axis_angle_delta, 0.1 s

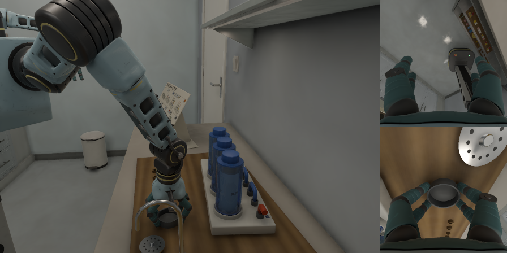R 185 -487 27, 12 13 -99, -71 70 1, 47, tips 19 -32 131, 19 31 131, -19 32 131, -19 -32 131. L 447 319 325, 0 0 -100, 0 -100 0, 112, tips 19 66 131, 19 -66 131, -19 -66 131, -19 66 131. Base. Camera -249 -842 470, 79 52 -32, 55 -84 0

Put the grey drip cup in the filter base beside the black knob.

right position: 3.0 1.3 2.0; rotation: 0.01 0.01 -1.00 6.4; gripper: 3.3; thumb: 0.0 0.9 -0.2; index: 0.0 -1.3 -0.3; middle: 0.0 -1.6 -0.3; ring: 0.0 1.5 -0.3
left position: 0.0 0.0 0.0
base: 0.0 0.0 0.0
